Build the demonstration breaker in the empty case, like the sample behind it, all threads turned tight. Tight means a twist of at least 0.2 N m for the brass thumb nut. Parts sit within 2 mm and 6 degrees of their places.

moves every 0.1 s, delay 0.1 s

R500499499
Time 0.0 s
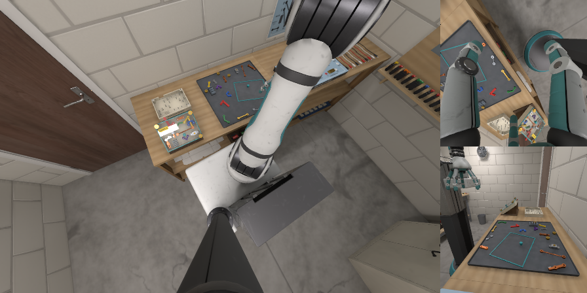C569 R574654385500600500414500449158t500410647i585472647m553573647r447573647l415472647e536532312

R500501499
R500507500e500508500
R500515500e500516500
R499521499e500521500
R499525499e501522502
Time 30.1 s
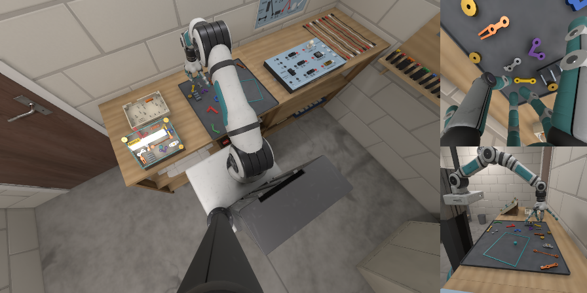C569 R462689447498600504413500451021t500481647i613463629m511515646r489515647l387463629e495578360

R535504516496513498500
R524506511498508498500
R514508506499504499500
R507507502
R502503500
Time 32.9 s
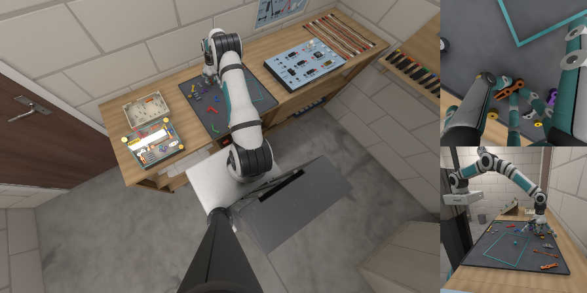C569 R483703453500600500409500459020t500482647i613463629m511515647r490515647l387463629e503588367

Rt500505500m497496500
R501503498t500505500m497496500r503495500
Rt500505500m496496500
Rt500500499m496496500r504495500
Rt500503498m498498498r502497498
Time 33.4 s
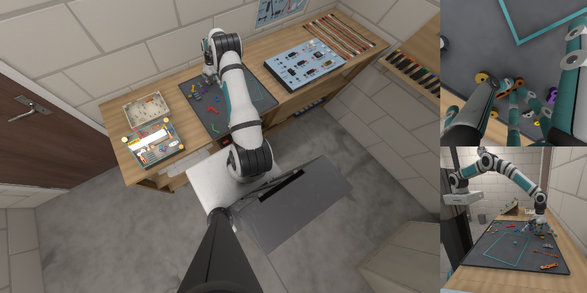C569 R482703453499600501409500459011t500487647i613463629m508510648r492512648l387463629e503588367

Rt500510494i497501503m496494495r505492494l502501502
Rt500517490i494502505m494490492r507488491l504502504
Rt500518490i494502505m493488492r509486491l506502505
Rt500516490i494502505m493489492r507487491l506502505
Ri494502505m493489492l506502505
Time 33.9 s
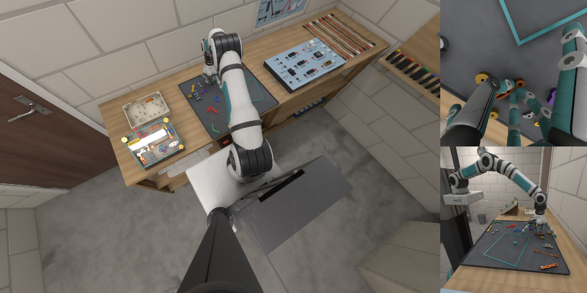C569 R482703453500600501409500459006t500489646i607465634m505509645r493511646l393465633e503588367

Ri494502505l506502505
Rt500515491i494502504m493488492r507487492l506502504
Ri494502504l506502504
R502499498i494502504l507502504
R502493498i493502504l507502504
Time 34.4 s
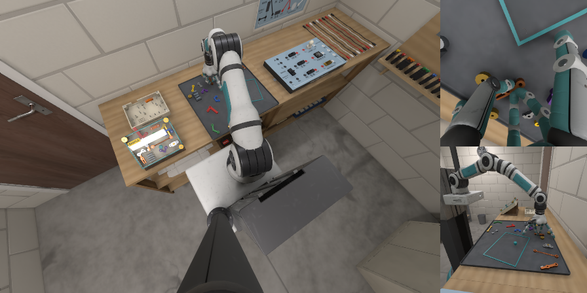C569 R483703452500600500409500459006t500489646i598468641m505509645r493511646l401468640e504588367

R500484497
R495474496500502500500r506487492l506502503
R488471491500507501500i497501501l505502503
R477477483500513502500
R465485475499520503500i497501501l503501502
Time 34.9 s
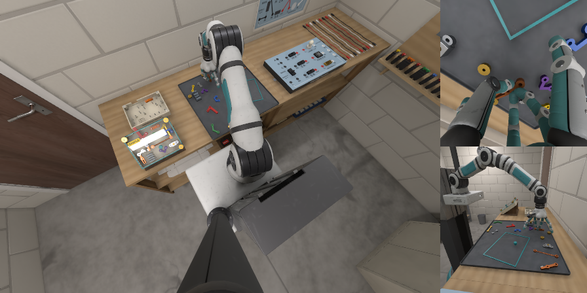C569 R477692448498600501405499469006t500489646i591470644m505509645r493510646l409471644e502578363

R455491468499528504500
R448495464498533504500
R446498462497537505500
R447499462496540506500m494488491
R448498462496542506500
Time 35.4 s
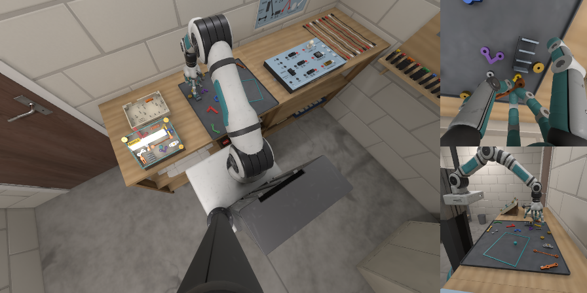C569 R449690429490600500406491532006t500489646i590471645m505509645r493510646l411471645e491569353

R448498463495544506500
R449498464493544507500
R450498464492544507500
R450497465491543507500
R450498464491543507500t500516490m495487492r506488493
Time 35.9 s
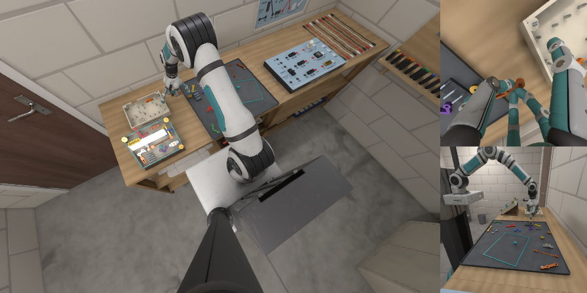C569 R420689410479598500461491592006t500489646i590471645m505508645r493510646l411471645e481565344

R450498464490543507500
R449498464488543507500
R448498464487542507500
R448498463488540507500
R448498463488537506500
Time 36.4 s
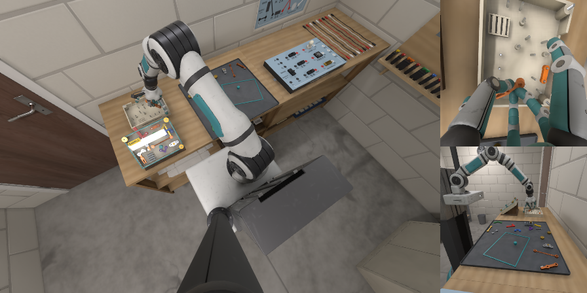C569 R391689390468595501539512591006t500489646i590471645m505508645r493510646l411471645e470565335

R450498464488533506500
R454499468489528505500
R462501472491522504500
R470505478493516504500
R480507485496511503500m495486491r505488493
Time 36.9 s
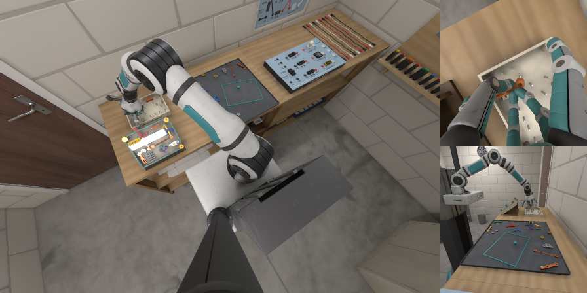C569 R367690374462592501575530559006t500489646i589471645m505508645r493510646l411471645e460571328

R491508493498506501500
R498506498
R501504499
R501501499500500501500
R501500500
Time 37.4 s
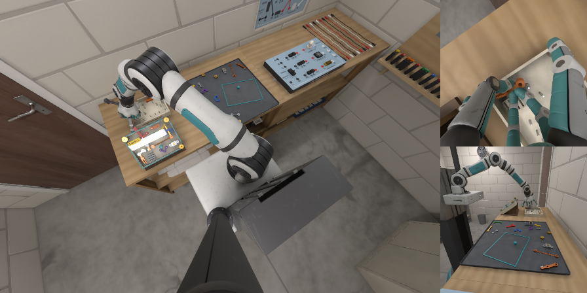C569 R364694372461592501578532554006t500489646i589471645m505508645r493510646l411471645e458574327

hold
hold
R502499499r504488494
hold
hold
R501499500500499500500
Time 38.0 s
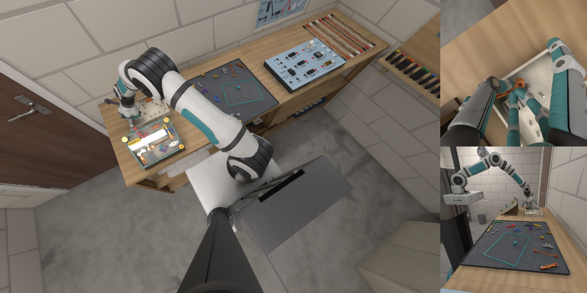C569 R364694372461592501577532554006t500489646i589471645m505508645r493510646l411471645e458574327

R502500500499497501500
R502501500498495502500
R502501500498495502500
R502501500
R502503499
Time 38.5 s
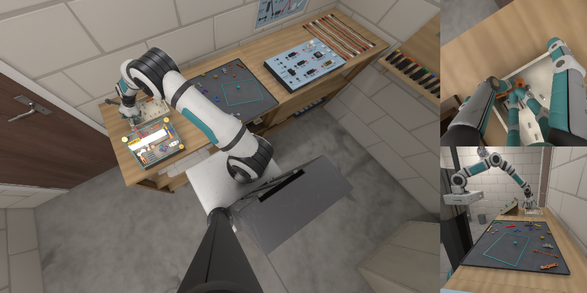C569 R364695372459591497573535558006t500489646i589471645m505508645r493510646l411471645e458575329

R502503499
R501503500
R501503500
R502504500m495485490r503488493
R502503499
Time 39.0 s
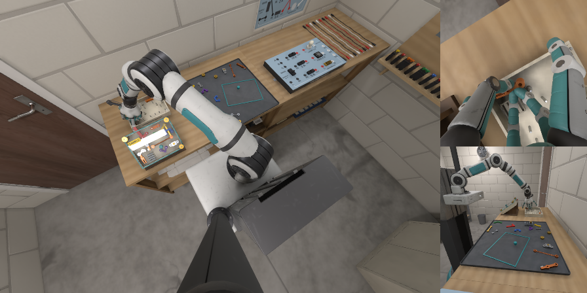C569 R364698371459591497573535558006t500489646i589471645m505508645r493510646l411471645e457577329

hold
R501499500500499500500
hold
hold
Rt500510494m497491494r502493496
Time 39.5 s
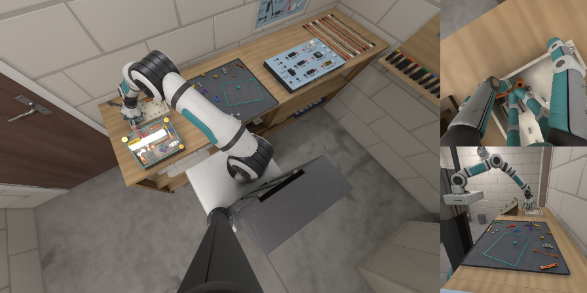C569 R364698372459591496573535559006t500488646i589471645m505508645r492510646l411471645e457578330

Rt500502499m499498499r500499499
Rt500499500m500501500r500501500
Rm501501500r500501500
Rr499500500
Rt500500499m501501500r499500500
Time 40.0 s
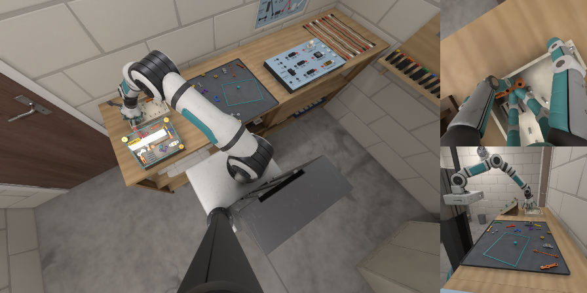C569 R364698372459591496573535559010t500486647i589471645m505510645r492512647l411471645e457578330

Rt500498500m501501500r499501500
Rt500498500
Rt500498499r499501499
hold
R502498499
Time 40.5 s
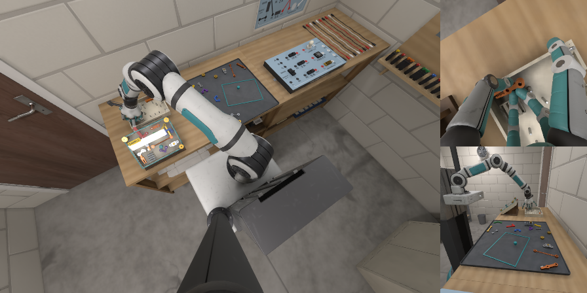C569 R364698372459591496573535559013t500485646i589471645m506511645r491513646l411471645e457578330

R503495499
R504491500t500500501
R505486500t500500501i505498497m501500500r500500501l494498497
R504484500t500496501i512496494m504504501r498503501l487496493
R498486500500500497500t500492500i513496492m507508501r496506500l487496492
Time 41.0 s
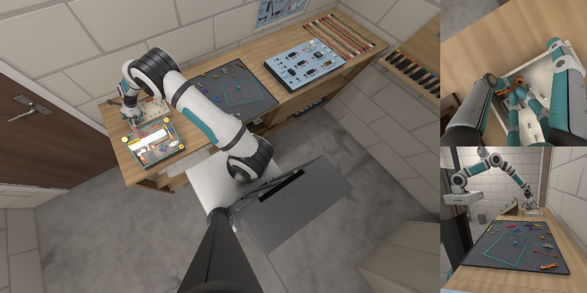C569 R366694372459591496573535559014t500484646i592470643m507511645r490514646l408470644e459574329

R491491500501500493500t500491500i515495490m508509501r495507500l487496491
R483493501502500489500i512496491m506507501l489496491
R481496502502500487500i509497493l490496492
R483499502502501489500i505499496
R488502501502501493500i502500498l496499497
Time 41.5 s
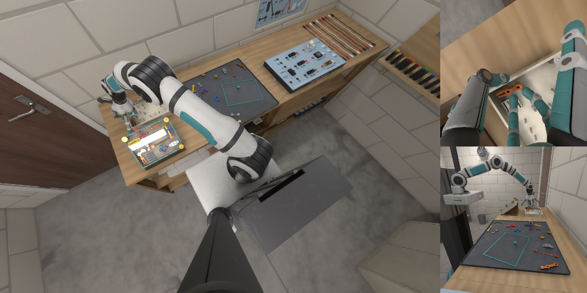C569 R359691373475597498578521559034t500474646i611464631m515520646r485520646l390464631e452585327

R495503500
R500502500
Ri503499497
hold
hold
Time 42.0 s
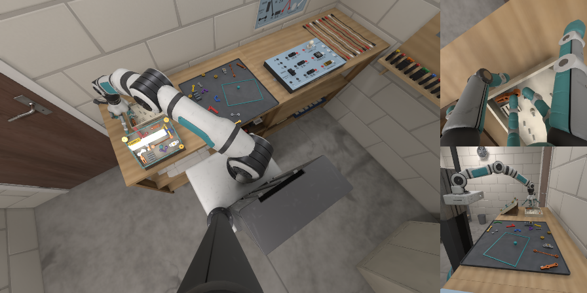C569 R356693373479598500579517559035t500474647i611464631m515521646r485521646l387464629e450589327

R501500499
R501502499
R501503500
R502503500
R502504500
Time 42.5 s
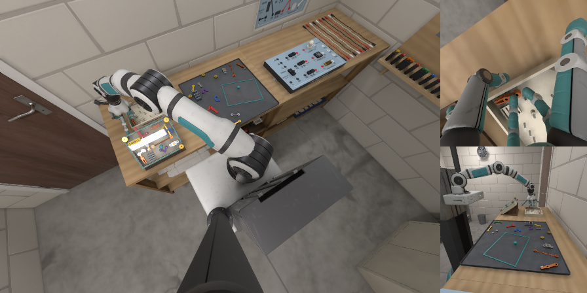C569 R356694373479598500579517559035t500474647i611464631m515521646r485521646l387464629e450590327

R502504499
R501504499
R501504499
R502504500
R502504500
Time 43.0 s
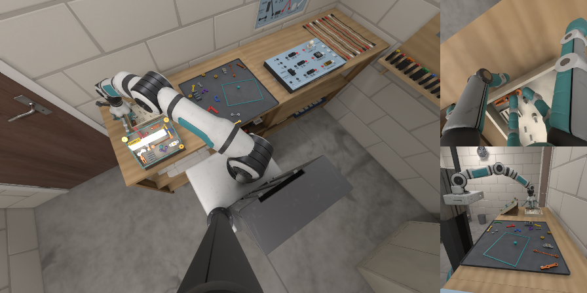C569 R356697373479598500579517559035t500474647i611464631m515521646r485520646l387464629e450591327

R502503500
Rr500501500
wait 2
R501496499r500502501
R501491499
R501485500r500501501
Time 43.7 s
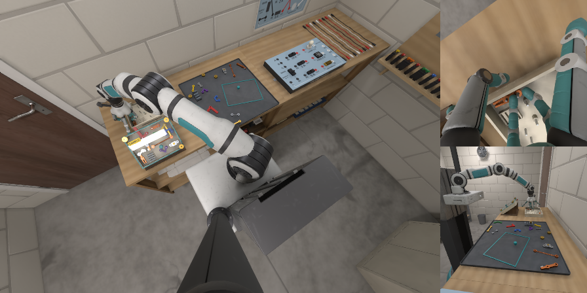C569 R356698373479598500579517559035t500474647i611464631m515521646r485521647l387464629e450591327

R502481500t500502500i501499498m499499500r501498500
R505480502500499500500t500505500m497496500r503495500
R509480505500497499500t500504498i501500499m498497498r502496498
R520486511501495499500t500501500i503499497m500499500r501499500
R531492518502492499500m500501500r500499500
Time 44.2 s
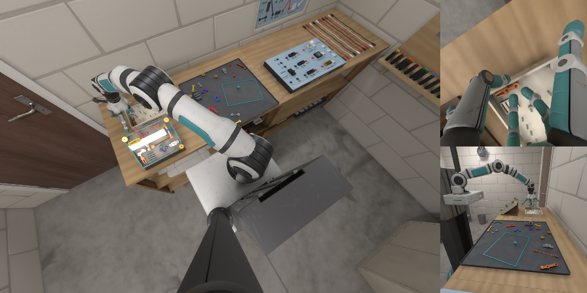C569 R359688374480598500577516562027t500478646i609464633m513518646r487518646l387464629e453584328

R542497525502488499500t500505498i502499498m497496499r503495498l501500501
R550499530502484499500t500500501i503499497m500500501r501499500l500500499
R554499533503481498500t500501500m500499500r501499500
R555499534504479498500t500505498i501500499m497496498r503496498l501500501
R556500534503478498500t500500501i504499496m500500501r499501501l498499498
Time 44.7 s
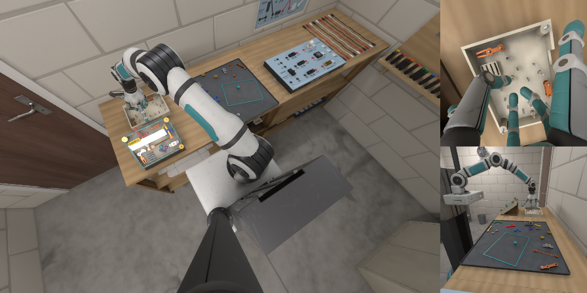C569 R383687390482598499557511582025t500479646i609464632m513517646r488516646l390464632e464573336

R556500534503477497500t500499501i504499496m500501501
R556500534503476497500i504499496l497499497
R556499534503475498500l497499497
R556500534503475498500
R556500534503475498500
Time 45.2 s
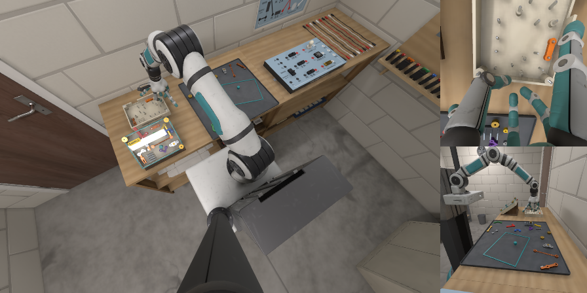C569 R414688409486599497516505599025t500479647i609465633m512517647r488517647l389464631e477569345

R555500534503475498500
R555499534503476498500
R555500534502477498500
R555500533502479498500
R553501532501481498500
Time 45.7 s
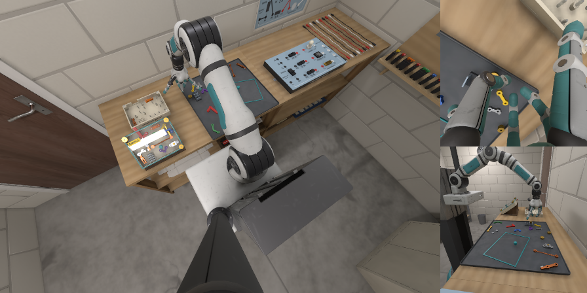C569 R443689428491600496471501596025t500479647i609465633m512517647r487517647l389464631e490571354

R550500530501483498500
R542502525501487499500
R534504520501491499500
R523507514501495499500
R513509507501497499500
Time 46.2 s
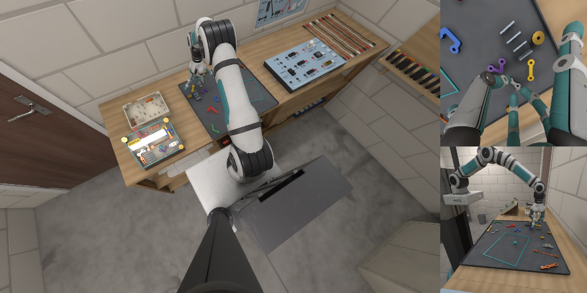C569 R466691442494600496448500585025t500479647i609465633m512517647r487517647l389464631e498577361

R506506503
R502502500500500500500
hold
hold
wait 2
R500499499
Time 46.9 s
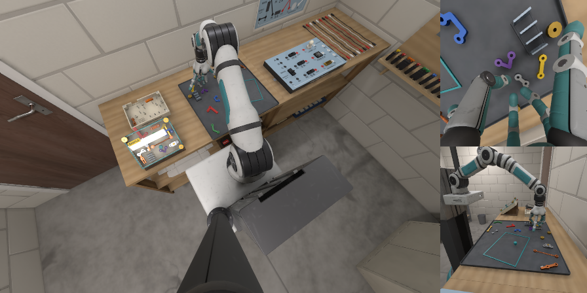C569 R468693443494600496446500584025t500479647i609465633m512517647r487517647l389464631e499578362

R500500498
hold
R500499499
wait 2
R502500495500501500500
R503501490500503500500
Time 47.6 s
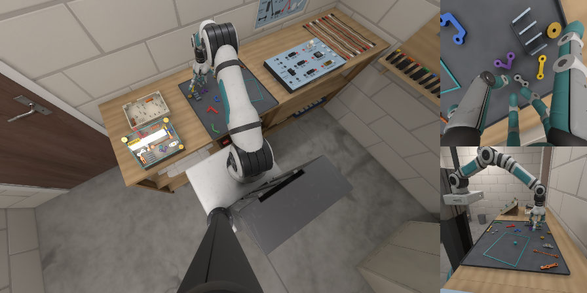C569 R468693443494600496446500584025t500479647i609465633m512517647r487517647l389464631e499578361

R503503486500506500500
R504506483500508500500
R503511486500507500500
R502517491500505500500
R502519495
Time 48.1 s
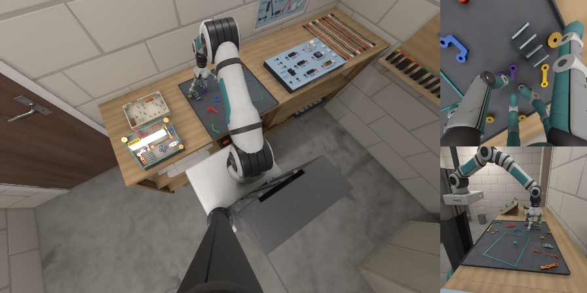C569 R469697436494600497456500590025t500479647i609465633m512517647r487517647l389464631e499575360

R501517498500501500500
R501510499
R501504499
hold
Rt500499500
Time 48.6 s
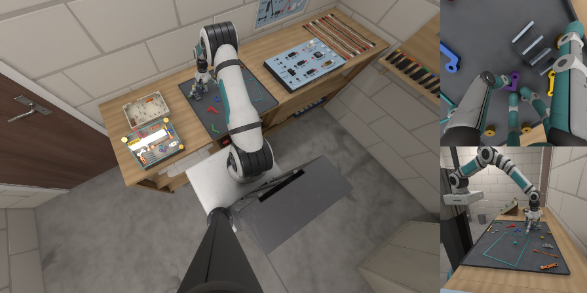C569 R470703436494600497458500591025t500480646i609465633m512517647r488516646l389464631e498577361

hold
Rr500502501
hold
Rt500499501
Rr499503502
hold
Rt500500501m499499500r500502502
Rt500504500m497496500r502498501
Rt500505500r502497501
Rt500506500m497496500r503496500
Rt500505500m497495500r503496500
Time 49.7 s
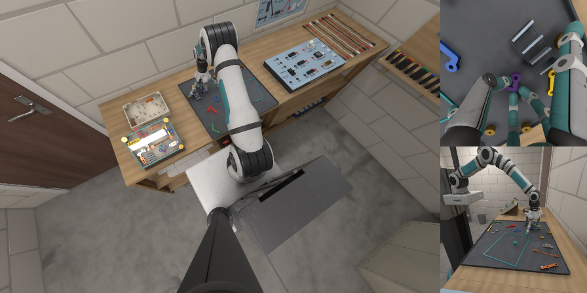C569 R470703436494600498458499591017t500484647i609465633m510514647r489514647l389464631e498577361

Rt500505500r503496500
Rt500506500m497495500r504496500
Rt500506499m500499499r504495499
Rt500502499m499498499r502498499
Rt500508495i503499497m495493495r505494495l500500499
